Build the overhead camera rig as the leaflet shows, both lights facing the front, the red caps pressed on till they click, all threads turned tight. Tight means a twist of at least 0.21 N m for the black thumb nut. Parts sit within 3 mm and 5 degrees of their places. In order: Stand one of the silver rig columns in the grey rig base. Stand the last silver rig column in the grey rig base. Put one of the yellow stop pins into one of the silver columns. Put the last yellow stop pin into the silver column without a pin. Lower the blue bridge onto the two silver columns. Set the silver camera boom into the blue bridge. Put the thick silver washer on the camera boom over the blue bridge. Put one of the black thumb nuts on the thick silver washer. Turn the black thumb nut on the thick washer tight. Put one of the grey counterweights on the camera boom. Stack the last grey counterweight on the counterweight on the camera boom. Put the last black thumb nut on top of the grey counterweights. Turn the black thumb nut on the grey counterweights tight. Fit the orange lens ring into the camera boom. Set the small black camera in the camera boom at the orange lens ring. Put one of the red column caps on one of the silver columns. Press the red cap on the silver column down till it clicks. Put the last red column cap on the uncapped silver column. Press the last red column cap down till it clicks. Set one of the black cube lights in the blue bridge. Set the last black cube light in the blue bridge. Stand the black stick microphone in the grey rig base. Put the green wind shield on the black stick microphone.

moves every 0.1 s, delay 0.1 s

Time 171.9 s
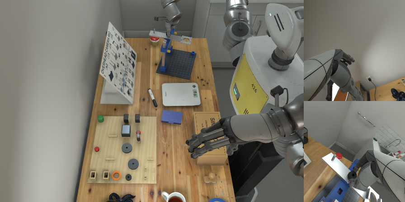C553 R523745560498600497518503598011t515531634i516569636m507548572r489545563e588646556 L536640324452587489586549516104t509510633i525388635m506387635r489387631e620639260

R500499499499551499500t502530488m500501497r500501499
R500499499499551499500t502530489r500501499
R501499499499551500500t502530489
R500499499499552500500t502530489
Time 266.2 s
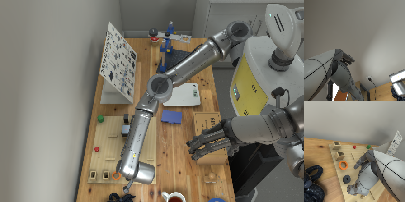C553 R472787361501600500436500577037t513514634i516588636m507547580r489544572e508697415 L537641323452587489586549516104t509510633i525388635m506387635r489387631e619639260

R500499502
R500498504
hold
hold
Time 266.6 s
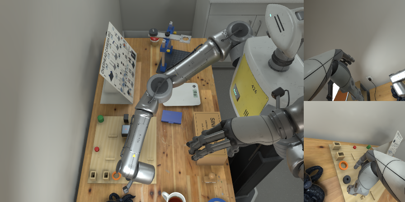C553 R471787361500600500436500577037t513514634i516588636m507547580r489544572e508697416 L537641323452587489586549516104t509510633i525388635m506387635r489387631e619639260

R501499501
hold
R501503501t500502500i500497500e503509500
R501509501t501504500i500495500e505516500 Le497501498
